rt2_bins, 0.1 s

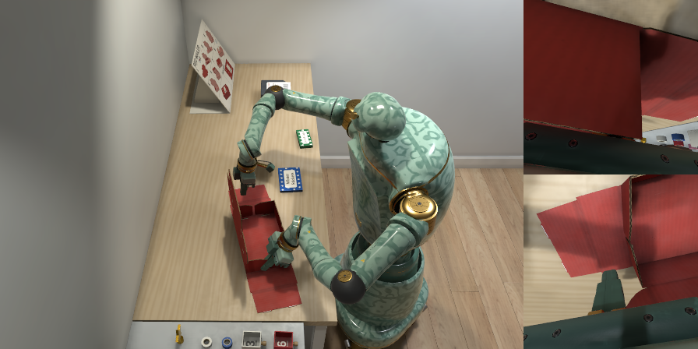R 556 -167 99, 15 0 -99, 2 100 0, 0. L 545 120 24, 58 -1 -81, 2 100 0, 2. Base. Camera 745 1022 1389, -15 -69 -71, -97 23 -2

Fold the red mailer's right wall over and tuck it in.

0 125 110 123 128 135 128 255 128 128 128 128 128 128 255 128 128 128
